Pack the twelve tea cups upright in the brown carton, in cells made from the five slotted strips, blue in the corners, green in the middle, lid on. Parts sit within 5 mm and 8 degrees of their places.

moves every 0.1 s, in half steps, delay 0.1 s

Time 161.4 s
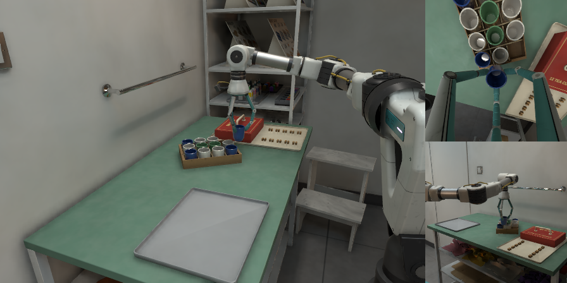C522 R518605555501600499555501584041t500474698i522514699m476515699e602549538

R444504569
R465512544
R485514522
R495512507
hold
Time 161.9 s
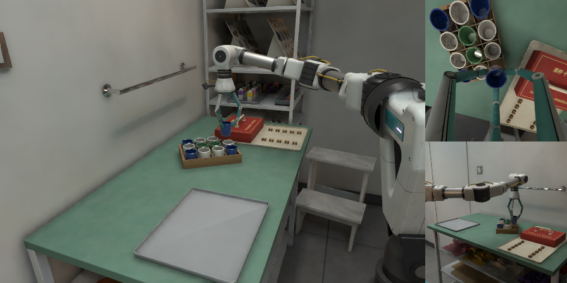C522 R509607568501600499555500584041t500474698i522514699m476515699e591549537

hold
Ri472483489m529482488
hold
hold
R501518497
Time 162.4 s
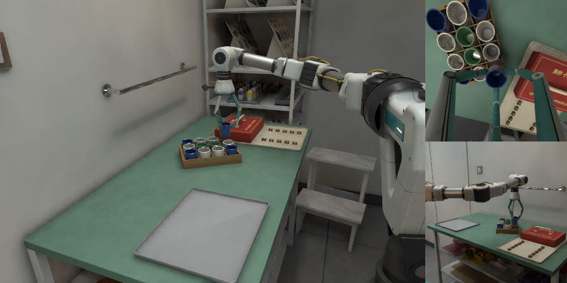C522 R508608568500600500555500584041t500474698i523513699m476515699e591549537

R499538498t500521494i470483488m529481488
R499558498t500522494
R499560498501500502500
R503556496
R503546496t500516496i477487492m522485492
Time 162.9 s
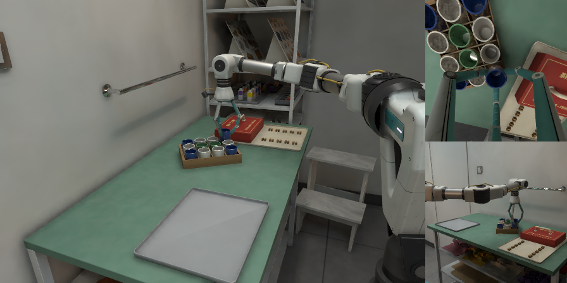C522 R508618568500600500554500584041t500474698i522513699m476515699e592552537

R503532496t500505499i492496498m508495498
R501520497t500499500i501500500m499500500
Rt500499500i501501500m499501500
Rt500499500i501501500m499501500
Rt500499500i501501500m499501500
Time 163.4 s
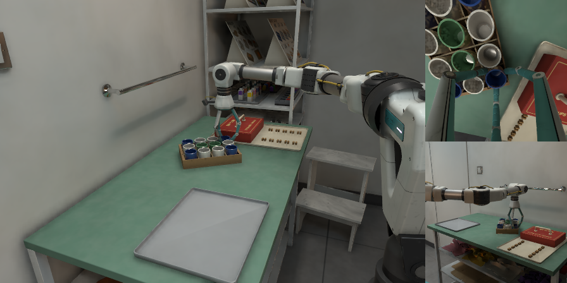C522 R508624568500600500555500584045t500471698i524514699m474516699e593554537

Rt500495500i505503500m496502500
Rt500494500i506503500
hold
R503494496t500499501
R503478496t500500501m499500501
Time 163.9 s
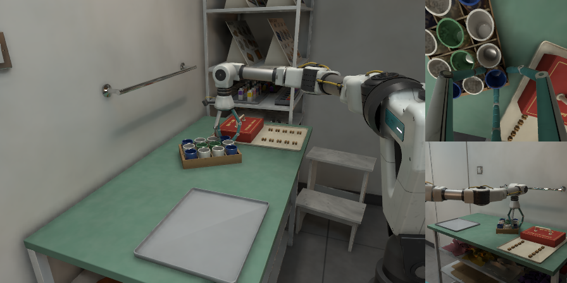C522 R508624568500600500555500584057t500465699i530518699m470518699e593554537

R501456497t500501501i498499501m501499501
R501430497t500507500i493496500m506496500
R501416497t500512500i490494500m510494500
R503420496t500502500i499499500m501499500
R503436496t500507499i491495498m509494498
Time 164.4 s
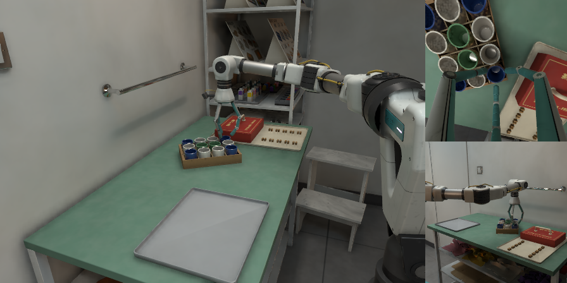C522 R508613568499600500555500584039t500474699i523513699m477513700e592550537

R501460497t500503500i498499500m502499500
Rt500505500i496498500m504498500
Rt500505499i494496499m506497499
Rt500515496i481489494m519489494
Rt500502500i498499500m502499500
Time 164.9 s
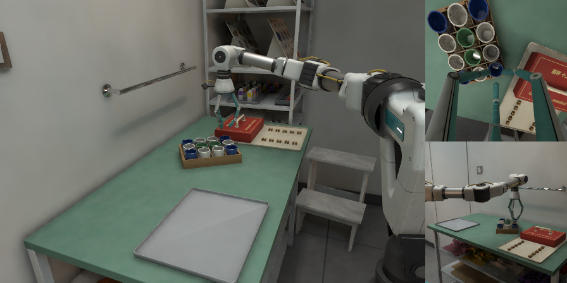C522 R508607568500600500555500584023t500481698i515509698m484509698e591549537

Rt500494502i507504503m493504503
B499493500
Ri505503501 B497480500
B495466500
B493456500
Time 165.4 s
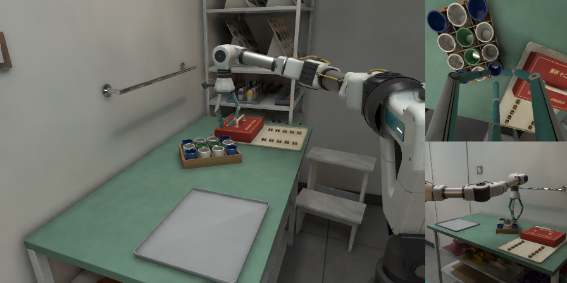C522 R509606571500600501554499584029t500479699i518510700m482511700e594549543

B492450500
B492449500
B493453500
B494462500
B496473500
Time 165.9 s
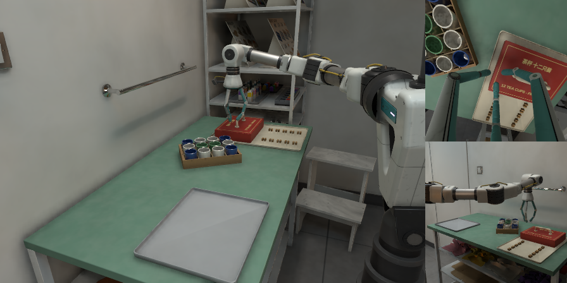C522 R520608599500600500555500584030t500479700i519511699m482511700e603549567

B498487500
hold
hold
hold
hold
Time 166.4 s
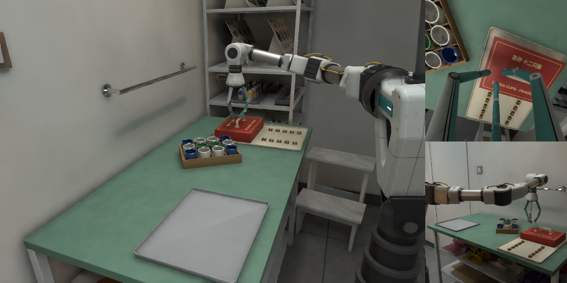C522 R521606601500600501554499584030t500479700i519511699m482511700e605549570

hold
hold
hold
hold
R503496496
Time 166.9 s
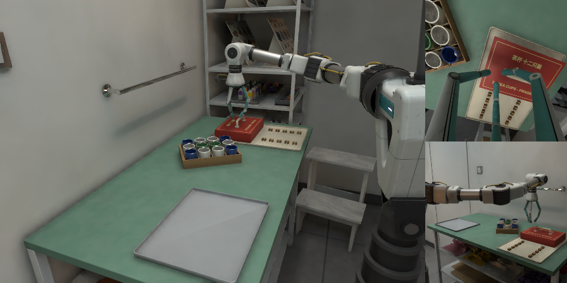C522 R521607602500600500555500584030t500479700i519511699m482511700e605549571

hold
hold
R504496503500510500500
R506496506500520500500
R508496514500532500500
R510496518500540500500
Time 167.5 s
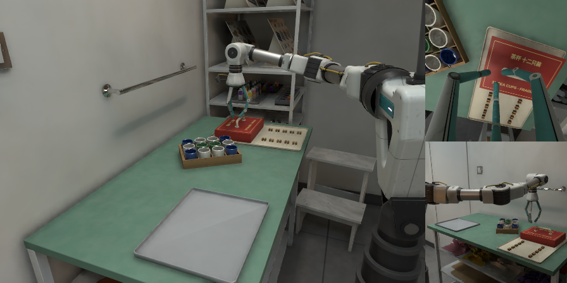C522 R522607604500600500562500578030t500479700i519511699m482511700e605549570

R511496519500544500500
R511496519500546500500
R512496521500546500500
R512496521502546499500
R512496521502546499500
